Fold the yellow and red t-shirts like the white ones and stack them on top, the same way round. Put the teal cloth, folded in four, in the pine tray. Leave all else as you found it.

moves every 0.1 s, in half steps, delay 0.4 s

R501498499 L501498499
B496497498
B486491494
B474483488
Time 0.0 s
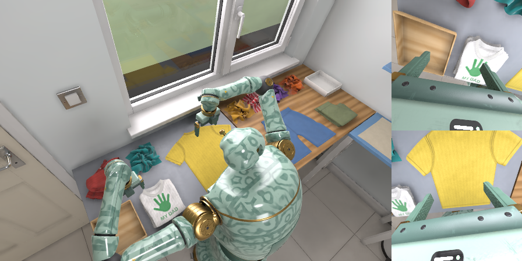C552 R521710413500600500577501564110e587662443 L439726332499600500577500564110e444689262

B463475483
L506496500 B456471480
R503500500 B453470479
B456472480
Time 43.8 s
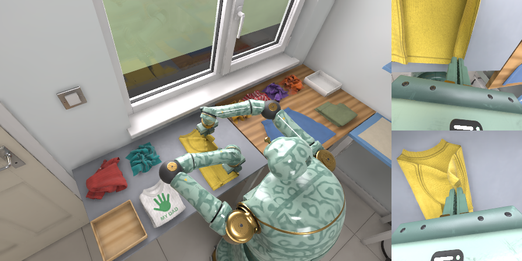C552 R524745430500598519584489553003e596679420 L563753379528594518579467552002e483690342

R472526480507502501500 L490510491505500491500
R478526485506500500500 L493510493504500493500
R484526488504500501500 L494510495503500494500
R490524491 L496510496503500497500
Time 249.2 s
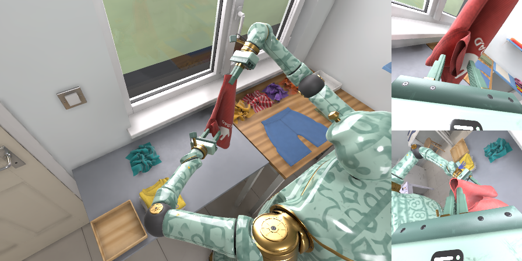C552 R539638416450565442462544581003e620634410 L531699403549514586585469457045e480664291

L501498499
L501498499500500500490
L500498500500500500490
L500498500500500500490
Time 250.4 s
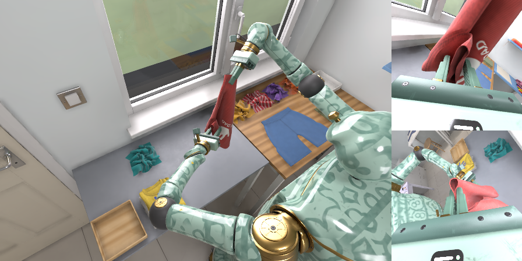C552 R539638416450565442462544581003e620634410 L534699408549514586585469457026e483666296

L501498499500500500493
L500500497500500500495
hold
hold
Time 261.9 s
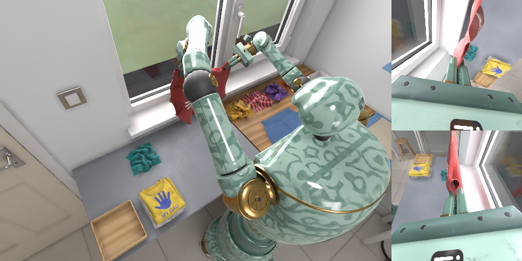C552 R542661472419544462447471580003e631659441 L489645437467594512553528420003e506595358

R526546459503500497500 L528546455
R528546458 L529544453500500500500
R529544456501500499500 L529544453
R530544455503500497500 L530544452
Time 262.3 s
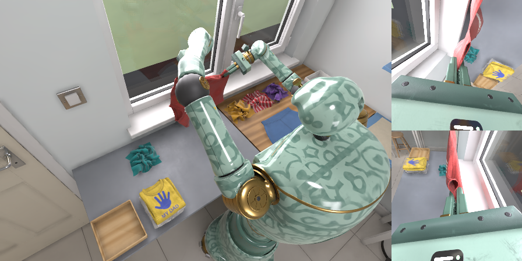C552 R543672470419546465448469579003e635667439 L491654434466593513553531421003e500597355

R530548455 L530546452
R529550456500500497500 L529550453
R529552456 L529552453
R528550458501500499500 L529550453
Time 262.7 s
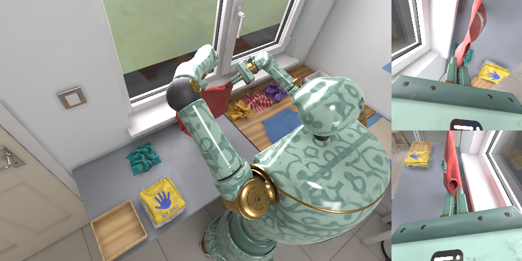C552 R549682462419548465447469579003e645676434 L497664425465593514552531421003e495596350

R529552456501502499500e538532461 L529550453
R528550455 L528550455
R528550455501500499500 L529550453
R528550458 L529548453e483528504
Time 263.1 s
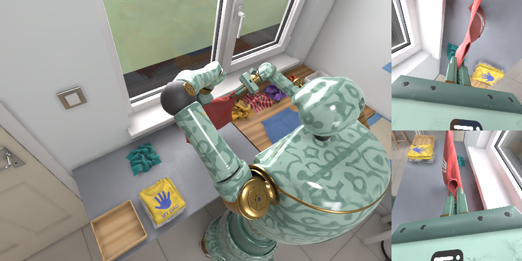C552 R555692453420550466447469579003e655682428 L503675416466593514553531421003e492597348

R528550458501500499500 L529548453e475548507
R529548456 L528548455e472556507
R529546456501500499500 L528546455e475556507
R528546458500500497500 L528546455e481558509
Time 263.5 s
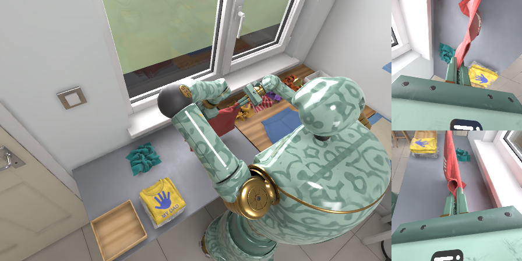C552 R561703443420550467448469579003e663688420 L509685406466593514553531421003e490599348

R526544459 L528544458e479564508
R525544461501500499500 L526544459e486562506
R524542462501500499500 L524544459e492556509
R522540464500500497500 L524540462499500499500e498552509
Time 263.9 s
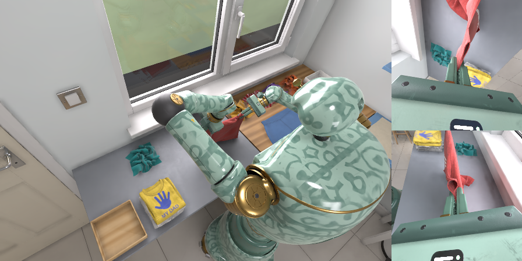C552 R567713434420551468448469579003e671692413 L516696397466593513553531421003e485610349

R524540465498500496500 L524540462e496546507
R522540466498500496500 L522538464499500499500e497550506
R521538468 L521538465496500499500e499558504
R518534471500500497500 L520534469e499556501
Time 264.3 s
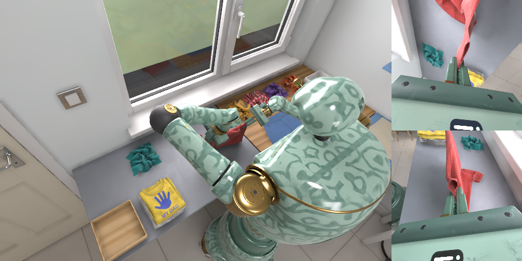C552 R573722426421552468447469579003e678693405 L521705389466593513553531421003e482622351

R517532472498502496500 L518532471499500499500e500552500
R516530474 L517530472e503548500
R516528477499500499500 L514528475499500499500e501542499
R515524478 L515524478e503540497
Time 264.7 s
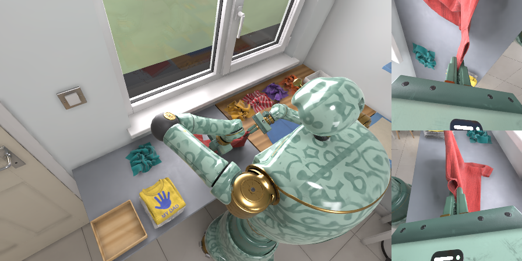C552 R578731419422554467447471579003e682694400 L526713381467594511553529420003e481633352

R512522481499500499500 L513522480499500499500e503532497
R509518484 L510518483e503526497
R509516487500500497500 L508514485e501522499
L505508491
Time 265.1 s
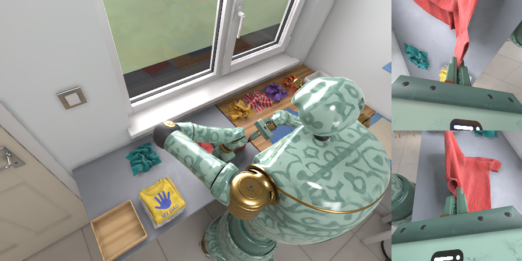C552 R581737414423555467447473580003e685694395 L530720376468594511554527420003e481644352

R503502497
hold
hold
hold
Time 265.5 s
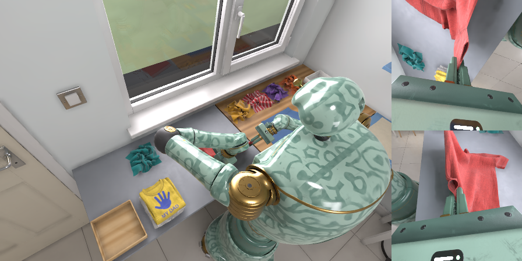C552 R583741410424555467446474580003e686694393 L532724372468594510554526420003e482650352

hold
R499500501 L499500501
hold
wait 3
R504504496501500501500 L502506491494502497500
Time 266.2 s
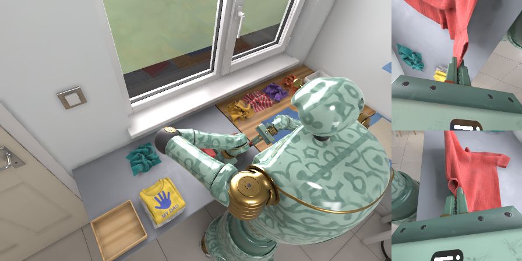C552 R583742410424556467446474580003e686695393 L532724372468594510554526420003e482650352

R505508491504502501500 L508514483491502495500
R509512487506502500500 L514524475490500491500
R512514484508502500500 L518528471487500488500
R515516481511502499500 L520534466482500487500
R515518478511502499500 L521536465481500485500
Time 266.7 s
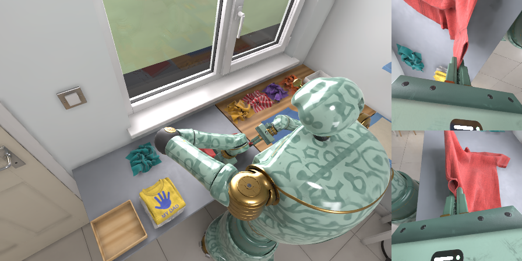C552 R584742410424556467446474580003e686695392 L532725372469595509554525419003e482651352

R516520477511504499500 L522540461481500485500
R516520474513504501500 L522540461481500483500
R517522472513502498500 L522542461484500485500
R517522472511502497500 L521542462488500489500
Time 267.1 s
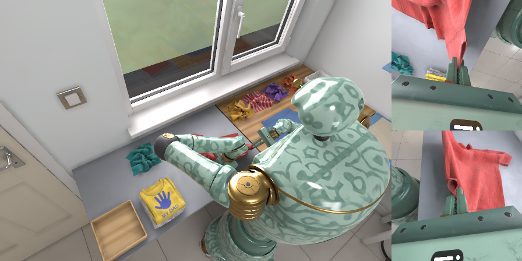C552 R586745407423557471447469579003e689694388 L536731366477597500555513417003e481657349

R516520474508504497500 L518540465492500490500
R517518475508504497500 L517536469494500492500
R516516477507504495500 L514532472495500493500
R513512480506502497500 L514530475497500494500
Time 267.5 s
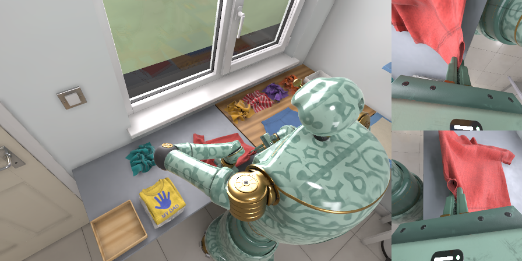C552 R589749401423559478449462577003e692693382 L541740359488598487555496417003e481666344

R510510483506502497500 L510524480497500494500
R508508485 L508518485
R504504493 L505508491499500499500
hold
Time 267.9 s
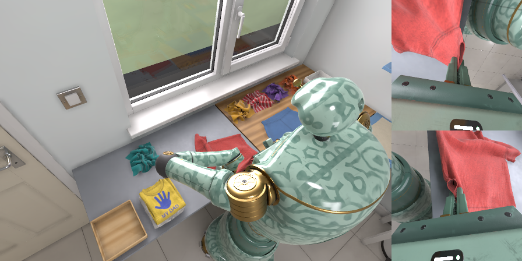C552 R593753396424562483450459576003e695692376 L544747352494598482555489417003e482672340

L500500500
hold
hold
hold
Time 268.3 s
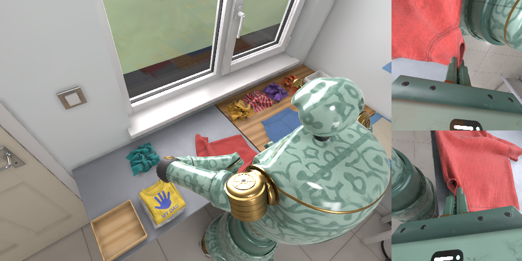C552 R594755393424564485450458576003e696691373 L546752349496598481555486417003e483676338

R500498500499500499500 L497492503
R500498503496502496500 L495486509
R499496504494502495500 L492480515501500499500
R497496506493500493500 L491478516e490478505
R497494506491500492500 L490476520500500497500e490476505
R499494507490500491500 L488474525500498497500
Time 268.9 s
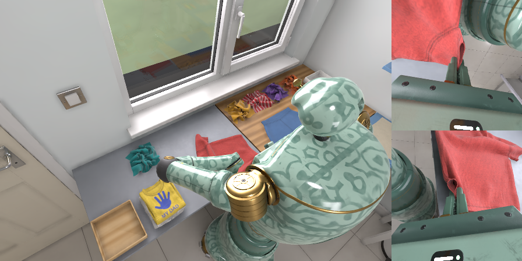C552 R594755393425564485450459576003e696691373 L546751349496598481555486417003e483676338

R498494509488500489500 L486476528
R496494510485500489500 L484478529501500499500
R496494510482500487500 L483482533498500496500
R496494510481500483500 L483484536497500494500
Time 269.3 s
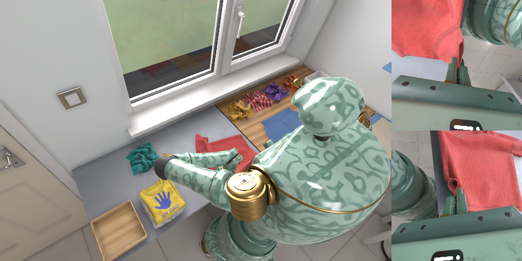C552 R594754394428567482448465578003e695692376 L544747353497598481554486417003e481672339

R496496510479500481500 L479486541494500495500
R496496513478500480500 L478490542493500496500
R496498513476500481500 L479496543491500495500
R495500514475500480500 L478502545488500492500
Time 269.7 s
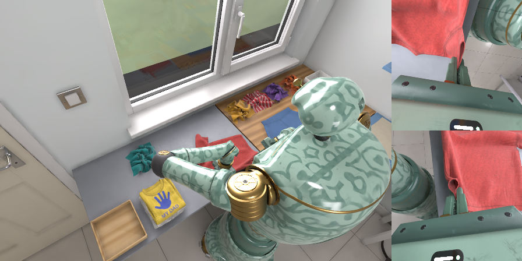C552 R593753396433570475446478581003e692693381 L541742359499598481555485418003e479668339

R494502516475500480500 L478512545484500491500
R492504517476500478500 L479520543483500490500
R492506517478498480500 L482524541485498489500
R492506515478498480500 L483526536485498489500
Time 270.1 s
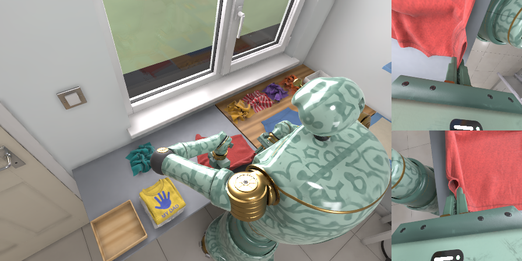C552 R592753399444574464445498583003e687694390 L537740368503597476554479419003e478665340

R494506513479498481500 L486528530485500489500
R494508513481498483500 L487530529487500491500
R495510512482498484500 L488532525487500494500
R495510509485498484500 L490532520487500494500
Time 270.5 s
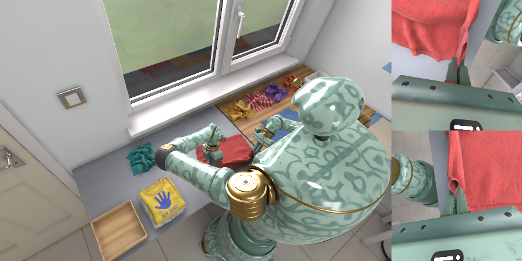C552 R591754402455575451446521581003e679696399 L532744377511593465552465422003e482666345

R496512507487498485500 L492528517490500493500
R496512507489498488500 L494526513491500495500
R497510506491498489500 L495524512493500496500
R497508506494498492500 L498522509494500495500
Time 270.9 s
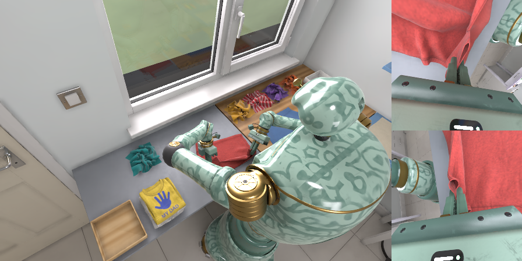C552 R589756405466572440449539576003e670697406 L529750383517588455549453427003e489669350

R499508504495498493500 L500518506496500496500
R500508503497498494500 L499514504497500497500
R500504500
R500500500499500499500 L500502500
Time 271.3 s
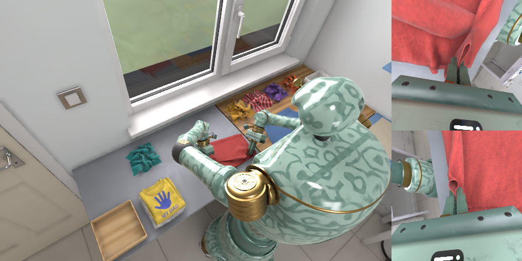C552 R589758407473570434452550572003e663698410 L528756386521583449547445430003e497673355

R500500500
hold
hold
R497500506
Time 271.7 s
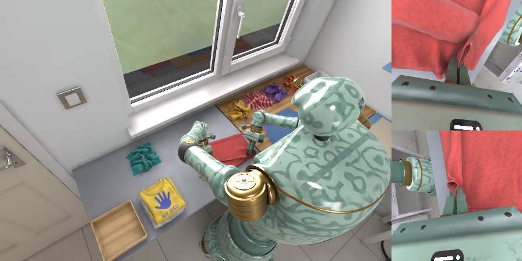C552 R588760408477569432453554570003e660698411 L527759387523581447545442432003e501675357

R496502513501498499500
R495502520503498497500
R494502524503498497500
R494502522501498496500
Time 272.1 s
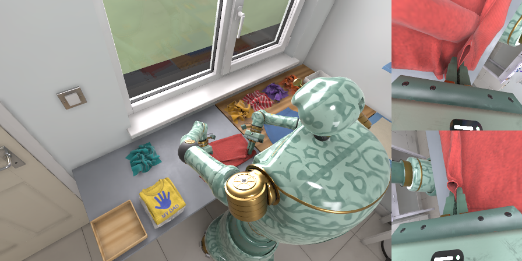C552 R588760408477569431454554570003e660698411 L527759387523582447545443432003e501675357

R495500517
R496500510
hold
hold
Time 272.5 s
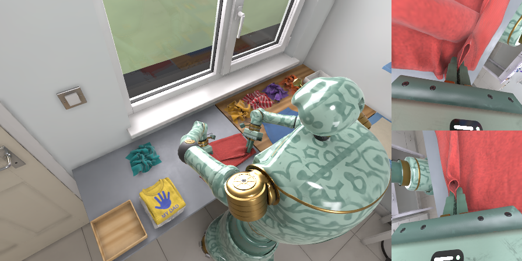C552 R587760411479570432454554570003e657697414 L527759387523582447545443432003e501675357

hold
R501500499500498500510 L500500500500500500510
R501500499500498500509
R500498500
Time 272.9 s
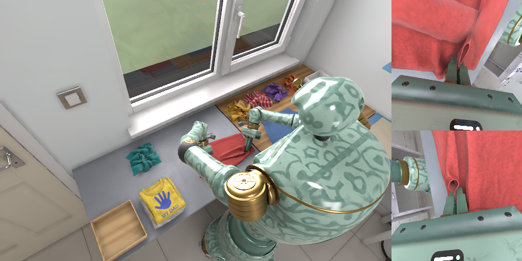C552 R586761414480570432454554570003e654696415 L527759387523582447545443432003e501675357

R500500503500500500509 L499498501499500501509
R500498503 L497498503
R499496504500500500510 L496500504
R500494508501498499500 L495496509500502500500
R502492513503498497512 L491492516500502500503
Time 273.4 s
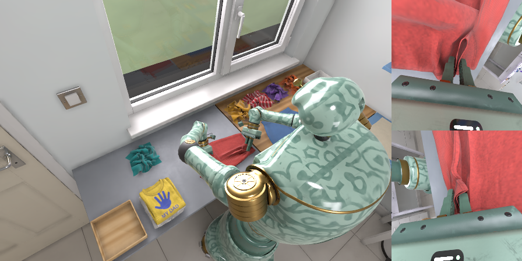C552 R586760414480570432453554570011e654696415 L527759387523582447545443432013e502675357

R501490520503498497500 L488488522
R500486524503498497500 L484482526
R497482524506496497500 L482478529503500500500
R497480524510494495504 L480476531506498503500
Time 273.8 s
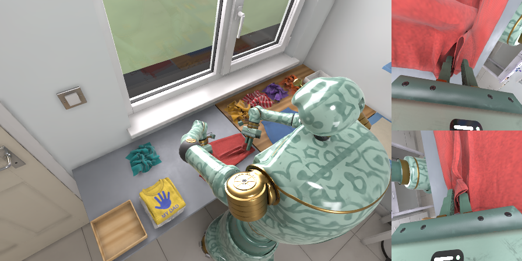C552 R586760415481570432453555569012e654696416 L527759388523581446545442432022e503675358

R493476526517494496500 L480472531512498505500
R491470527525492496500 L480466531519498506500
R489464527530490497500 L480462528520498505500
R487462526530490497506 L481462526522496506500
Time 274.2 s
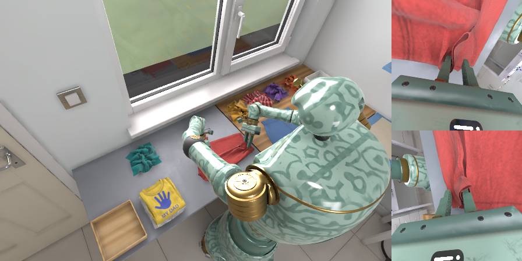C552 R586757420484573433453554570024e652693419 L523755394523581447545443432024e506673361

R486462528532494494500 L484464526523498510500
R486464528535494494504 L488466525526500513500
R484464526536494493500 L490468523529500513500
R486464525535496494503 L492470520529498513497
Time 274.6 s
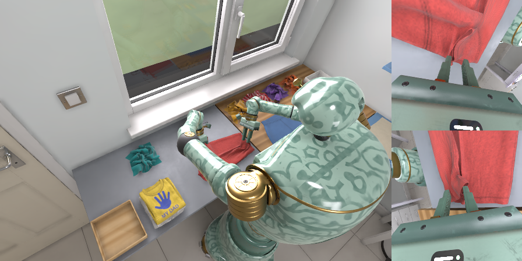C552 R584751425489583445450543575028e653690423 L519749400520588456548452427024e499667360

R484464523534496496500e493474523 L495472520527498511500
R485468522531496496503e490466526 L497472519523500510500
R488470519527496494500e489462527 L497476516520500510500
R488472516524498495500e486464525 L499478513519500509500
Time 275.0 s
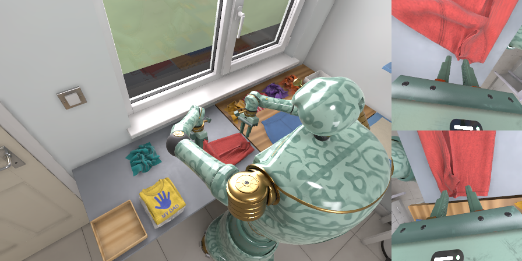C552 R581744431494594467447526581038e652685427 L516742405512596474553471420024e490661356

R489478512520498496500e487472520 L500484508516500506500
R492480509515498498500e489478515 L502486507512500505500
R496488504e495488509 L500492503506500503500
R499496501503500500500
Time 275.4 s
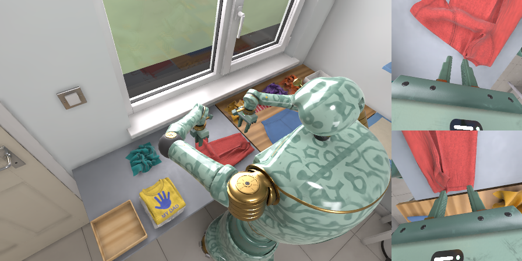C552 R578737436498599489445508583044e650679432 L515736409504599491555490417021e484657352

R500500500
hold
hold
R501502496500504497500 L499500499
